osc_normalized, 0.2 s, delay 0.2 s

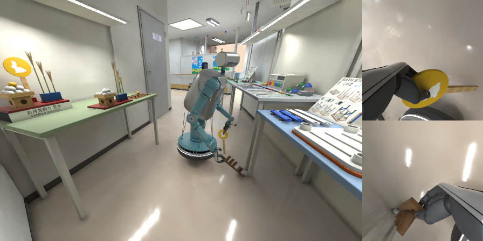R 338 -223 247, 70 58 -41, -26 -33 -91, 8, tips 16 38 124, 21 61 125, 3 60 125. L 250 314 241, -23 -72 -65, 35 -69 64, 3, tips 15 -36 124, 20 -54 125, 4 -54 126. Base. Camera 422 -1295 1036, -41 84 -37, 90 43 -1

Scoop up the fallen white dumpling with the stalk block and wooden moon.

[0.013, 0.006, -0.001, 0.000, 0.000, 0.000, 1.00, 0.000, 0.000, 0.000, 0.000, 0.000, 0.000, 0.000, 0.000, 0.000, 0.000, 0.000, 0.000, 0.000, 0.000, 0.000, 1.00, 0.000, 0.000, 0.000, 0.000, 0.000, 0.000, 0.000, 0.000, 0.000, 0.000, 0.000, 0.000]
